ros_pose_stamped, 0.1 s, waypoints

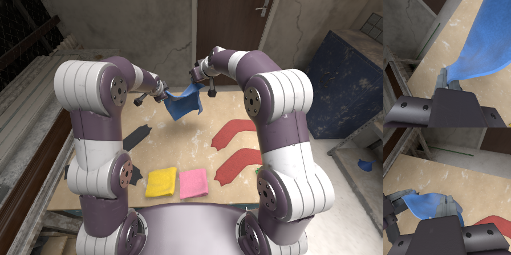R 626 -13 1163, 58 34 -74, 50 -87 0, 3. L 614 138 1091, 64 -2 -77, -69 -47 -55, 7. Base. Head 0 52. Camera 18 0 1599, 62 0 -79, 0 -100 0
right_pose: {position: {x: 0.6256, y: -0.0132, z: 1.1631}, orientation: {x: -0.900, y: -0.241, z: -0.349, w: 0.095}}
right_gripper: {position: 0.0032}
left_pose: {position: {x: 0.6143, y: 0.1385, z: 1.0909}, orientation: {x: -0.806, y: 0.486, z: -0.296, w: 0.164}}
left_gripper: {position: 0.0071}
base: {forward: 0.0000, left: 0.0000, turn_left: 0.000}
head: {pan: -0.001, tilt: 0.906}

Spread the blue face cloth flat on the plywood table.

right_pose: {position: {x: 0.6248, y: -0.0169, z: 1.1490}, orientation: {x: -0.893, y: -0.240, z: -0.367, w: 0.098}}
right_gripper: {position: 0.0001}
left_pose: {position: {x: 0.6173, y: 0.1469, z: 1.0932}, orientation: {x: -0.787, y: 0.518, z: -0.283, w: 0.180}}
left_gripper: {position: 0.0003}
base: {forward: -0.0004, left: -0.0008, turn_left: 0.001}
head: {pan: -0.005, tilt: 0.908}
